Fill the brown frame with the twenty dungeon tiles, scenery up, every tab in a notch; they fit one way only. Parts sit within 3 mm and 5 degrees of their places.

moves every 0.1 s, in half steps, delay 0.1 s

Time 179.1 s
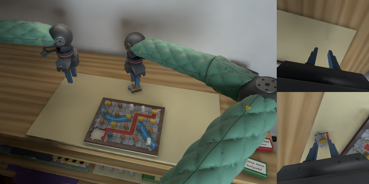C545 R501672438500600500542500409034e582597342 L430662435500600500521500598034e309586404

R500524498
R500512498
R500502498
hold
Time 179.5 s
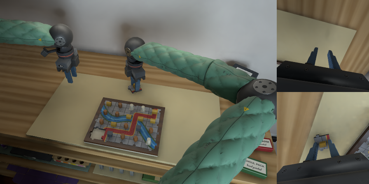C545 R501677438500600500542500409034e582600343 L430662435500600500521500598034e309586404

R500498498500500500466
hold
hold
hold
hold
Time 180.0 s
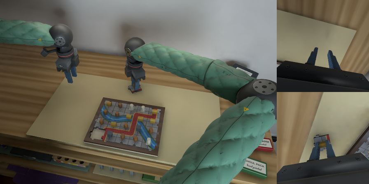C545 R501677438500600500542500409019e582600343 L430662435500600500521500598034e309586404

hold
R501480496
R499458496
R494438488500496500500e494478501
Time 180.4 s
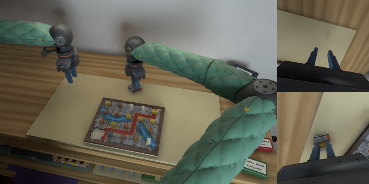C545 R501675438500600500542500409019e582600343 L430662435500600500521500598034e309586404

R488432473500490500500e497472495
R469452440500476500500e505482489
R451476407500464500500e512496484
R440492384500456500500e514500483
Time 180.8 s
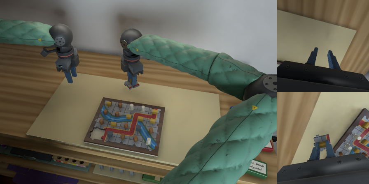C545 R496664429500600500554500416019e583593340 L430662435500600500521500598034e309586404

R436496377498452500500e511502488
R431498370498448500500e508506494
R431498370498448502500e503502497
R431498370498450502500e497502503
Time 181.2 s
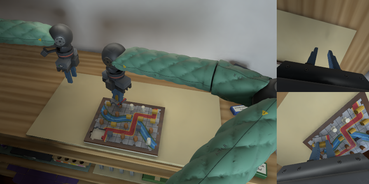C545 R482664402501600501581500441019e587592335 L430662435500600500521500598034e309586404

R433500372498450502500e491502510
R443508391498456502500e488506516
R454516412498466500500e489512520
R470526444498478500500e489518522
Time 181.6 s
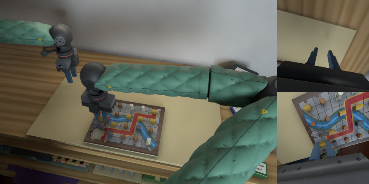C545 R468665377500600501596500472019e586590336 L430662435500600500521500598034e309586404

R484532472
R494530488500496502500
R499522494
R501510496
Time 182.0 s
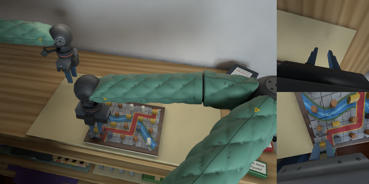C545 R465672372500600500598500480019e584594339 L430662435500600500521500598034e309586404

R500504498
hold
hold
hold
R500486498
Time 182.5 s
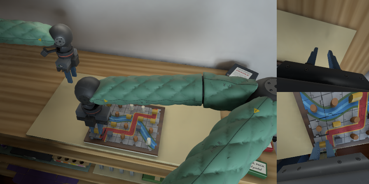C545 R465673372500600500598500480019e584595339 L430662435500600500521500598034e309586404

R505472495
R519458488
R537458480e529484455
R556482470500502498500
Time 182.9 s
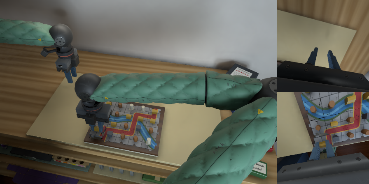C545 R467668371500600500598500480019e586593336 L430662435500600500521500598034e309586404

R565510466
R549530474
R527534488
R510526494
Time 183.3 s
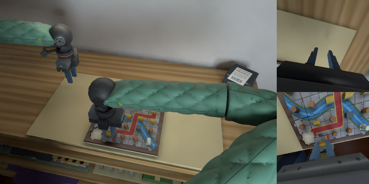C545 R478669365500600500598500479019e595595324 L430662435500600500521500598034e309586404

R503528497
hold
hold
R503528495
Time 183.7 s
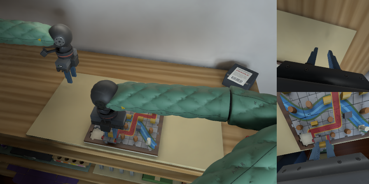C545 R479669365500600502598500479019e597596322 L430662435501600500521500598034e309586404

hold
hold
R503522495
R498514498
R485502505e479492528
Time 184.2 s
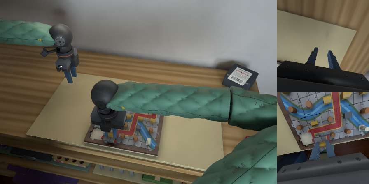C545 R479669365500600502598501479019e597596322 L430662435500600500521500598034e310587404

R464494514496500499500
R441504524
R434518528498500500500
R449536519
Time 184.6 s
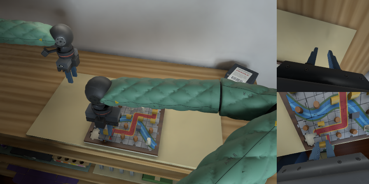C545 R473669368501600499598499479019e590594331 L431662435500600500521500598034e309587404

R472550508500500502500e479532538
R491532502e492520517
R503500497500500500500
hold
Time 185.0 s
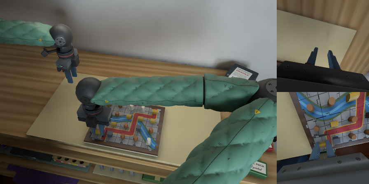C545 R467674371501600499598499479019e585596338 L431663435500600500521500598034e309586404

R498498500
hold
hold
R500484498
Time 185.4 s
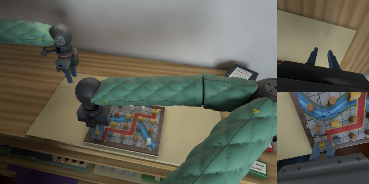C545 R466674371501600498598498479019e584596339 L430662435500600500521500598034e309586404

R505470495
R519456490
R535454481
R551478473502500500500
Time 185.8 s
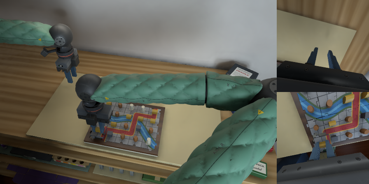C545 R468669370501600498598499479019e586593336 L430662435500600500521500598034e309586404

R560510469e551524438
R548530476502500500500e539530454
R527536488e521526478
R508526494
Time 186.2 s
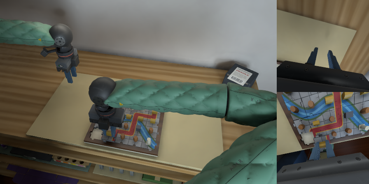C545 R479669365500600500598500479019e596596324 L430662435500600500521500598034e309586404

R503528497
hold
R503528495
hold
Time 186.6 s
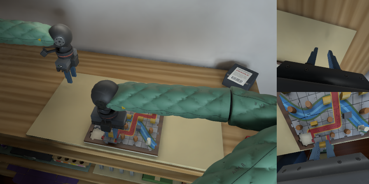C545 R480669365500600502598500479019e597596322 L430662435501600500521500598034e309586404

hold
R503522495
R499514496
R482502496
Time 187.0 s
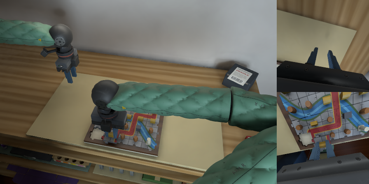C545 R480669365500600502598500479019e597596322 L430663435500600500521500598034e309587404

R460494495496500499500
R435504496496500499500e452492569
R425518497e443498579
R444534495e455518564 L497498497
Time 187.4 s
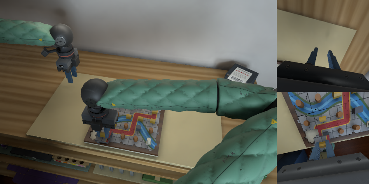C545 R470669365501600499598499479019e590594331 L431662435500600500521500598034e309587404

R468548495e477534540
R488534497e492528519
R497520497
R499522496
